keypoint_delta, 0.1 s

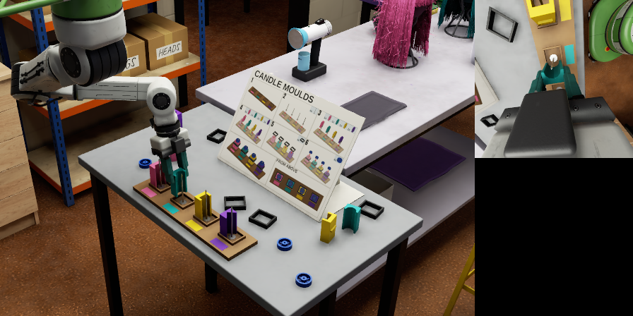R -160 993 1453, 14 98 -16, -74 0 -67, 38. Base. Camera 1944, 0 54 84, 100 0 0

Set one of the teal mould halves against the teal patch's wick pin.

R499506500493501494508501507 B500500500
